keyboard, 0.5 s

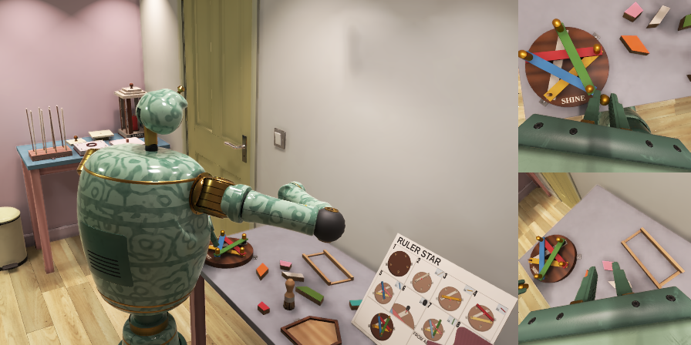R 121 762 1550, 1 81 59, 100 1 -4, 28. L -149 853 1577, 40 91 9, 22 0 -98, 17. Base. Camera 970, 1 34 94, 100 -2 0

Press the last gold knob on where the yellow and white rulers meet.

L> a58 f17 w81 q17 x17
